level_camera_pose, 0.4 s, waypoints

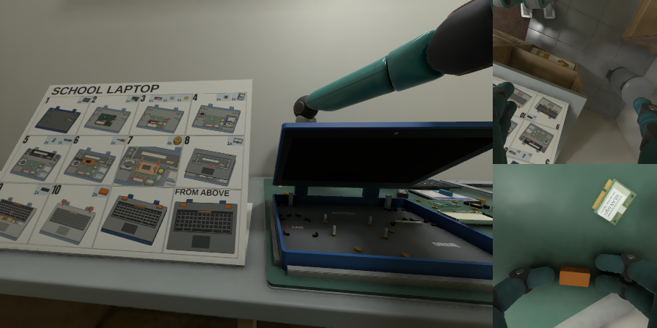R 180 158 515, 1 100 0, -75 1 66, 40, tips 0 -29 129, 12 28 130, -12 28 131. L -400 -76 79, 0 100 0, -97 0 -25, 126, tips 0 75 145, 12 -74 147, -12 -74 147. Base. Camera 166, 0 18 98, 100 0 0
R545539379501600500425501566040t500500500i500500500m500500500 L400481270500600500403500475126t500500500i500500500m500500500 B500500500

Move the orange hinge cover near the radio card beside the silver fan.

R545540379501600500425501566040t500499500
